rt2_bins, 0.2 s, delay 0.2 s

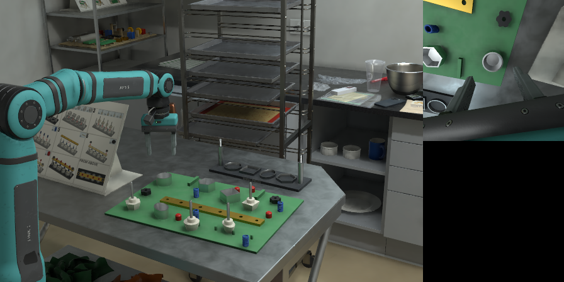R 619 256 122, 0 0 -100, -80 60 0, 68. Camera -188 -1311 799, 50 79 -35, 84 -55 -3

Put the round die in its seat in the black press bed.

0 128 128 126 128 128 128 98
